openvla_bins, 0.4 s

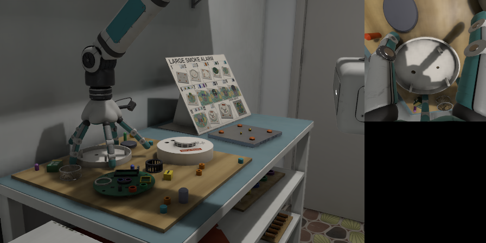R -215 85 923, -1 97 23, -17 23 -96, 158, tips 0 -90 147, 112 -37 129, 53 73 147, -53 73 147, -112 -37 129. Base. Camera 326, 0 -97 -23

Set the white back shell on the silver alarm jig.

128 128 128 128 128 128 228 128 138 130 127 129 129 122 119 130 135 118 130 129 129 129 128 128 128
